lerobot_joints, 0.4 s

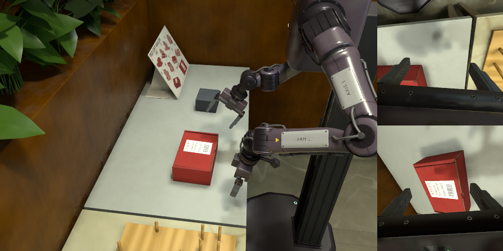R joints -21 8 -45 111 47 -54 -82, 354 -34 189, 50 8 -86, -86 21 -47, 110. L joints -39 54 -10 118 -34 -43 67, 259 275 140, 21 -8 -97, 18 98 -4, 110. Torso joints 900. Base. Camera 278 1133 1027, 14 -79 -60, -99 -17 -2
{"right_j1.pos": -20.9, "right_j2.pos": 8.5, "right_j3.pos": -45.3, "right_j4.pos": 110.9, "right_j5.pos": 46.6, "right_j6.pos": -53.9, "right_j7.pos": -82.2, "right_grip.pos": 100, "left_j1.pos": -38.6, "left_j2.pos": 53.9, "left_j3.pos": -10.4, "left_j4.pos": 118.1, "left_j5.pos": -33.5, "left_j6.pos": -42.7, "left_j7.pos": 67.4, "left_grip.pos": 100, "t1.pos": 900.5, "forward.pos": 0.0, "left.pos": 0.0, "turn_left.pos": 0.0}

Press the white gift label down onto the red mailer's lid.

{"right_j1.pos": -23.4, "right_j2.pos": 10.3, "right_j3.pos": -45.4, "right_j4.pos": 113.3, "right_j5.pos": 47.2, "right_j6.pos": -53.4, "right_j7.pos": -81.6, "right_grip.pos": 100, "left_j1.pos": -38.6, "left_j2.pos": 53.9, "left_j3.pos": -10.4, "left_j4.pos": 118.0, "left_j5.pos": -33.6, "left_j6.pos": -42.6, "left_j7.pos": 67.4, "left_grip.pos": 100, "t1.pos": 900.5, "forward.pos": 0.1, "left.pos": 0.1, "turn_left.pos": 0.0}
